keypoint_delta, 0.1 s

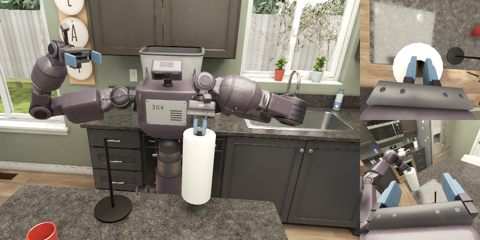R -341 140 891, 80 11 -59, -59 -1 -81, 94. L 75 358 756, -8 85 -51, -99 0 15, 18. Camera 1636, 1 39 92, 100 -2 0

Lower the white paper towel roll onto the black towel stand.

R499500500 L477449501489498502497498495
